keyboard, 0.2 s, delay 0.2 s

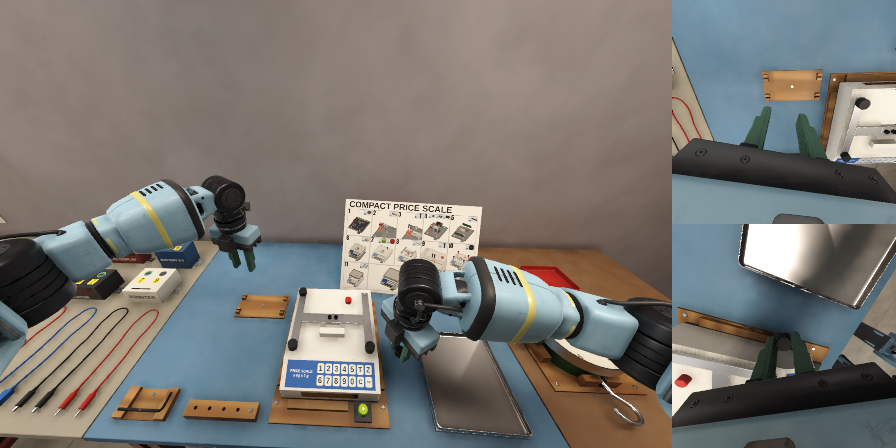R 144 512 269, 0 100 0, 47 0 -88, 21. L -248 425 451, 0 100 -1, 96 0 -29, 36. Base. Camera 602, 0 55 84, 100 0 0

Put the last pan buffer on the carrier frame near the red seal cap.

R> a14 r15 w38 x21
